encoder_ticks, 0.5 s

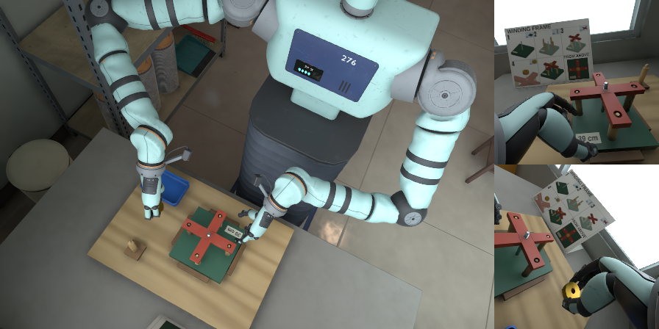R joints 57 71 -78 114 53 -49 71, 456 -232 168, -1 1 -100, 94 34 -1, 22, tips 11 21 104, 18 56 105, 3 55 104. L joints 29 24 -65 108 22 -83 138, 383 -30 105, 10 -58 -81, -93 -34 13, 37, tips 13 -5 104, 12 -73 105, 5 -37 62. Torso joints 337. Base. Camera 677 43 1041, -45 -14 -88, -46 88 10
2692,2855,1157,3345,2654,1489,2858,22,11,21,104,18,56,105,3,55,104,2381,2316,1313,3282,2295,1098,3623,37,13,-5,104,12,-73,105,5,-37,62,337,0,0,2048

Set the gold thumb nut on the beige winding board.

2539,2692,1208,3220,2495,1206,3345,7,13,34,101,18,47,103,3,53,104,2407,2212,1374,3280,2342,881,3696,37,13,-6,104,12,-73,105,4,-37,62,337,0,0,2048
